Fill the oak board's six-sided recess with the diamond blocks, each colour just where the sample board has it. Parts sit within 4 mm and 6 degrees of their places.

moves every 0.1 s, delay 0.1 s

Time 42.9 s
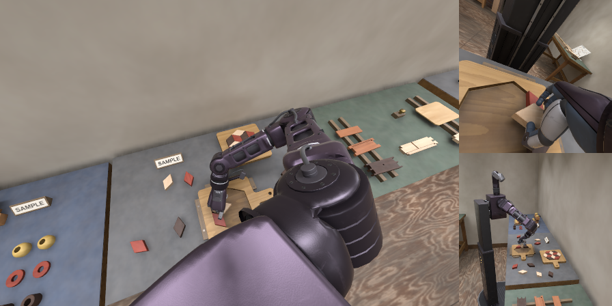C557 R496661292507600499482500402022t513516591i514561592m505538553r492535547l482535543e549585329 E460557

R499514499501501502500
R498514499
R497509498
R495505497
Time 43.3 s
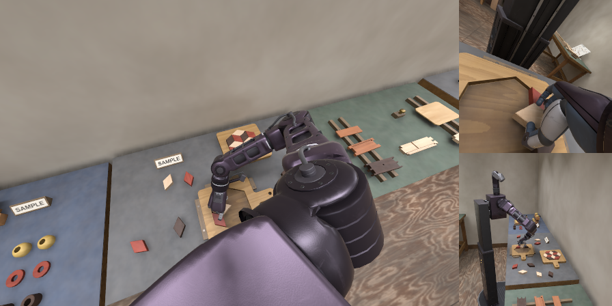C557 R495666292505600499481500402022t513516591i514561592m505538553r492535547l482535543e548587328 E460557

R494502497
R495501498
hold
hold
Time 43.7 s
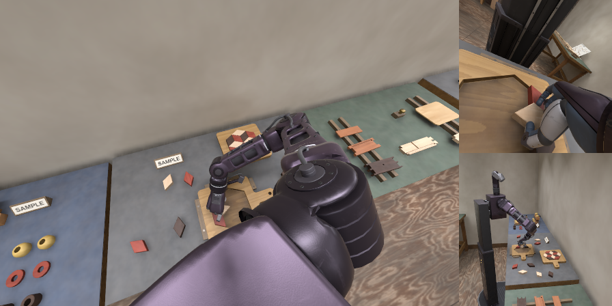C557 R494667291505600499481500402022t514515591i514561592m505538553r492535547l482535543e547588327 E460557

hold
hold
R499501499t499504499i501496499
Rt500500499i500499500
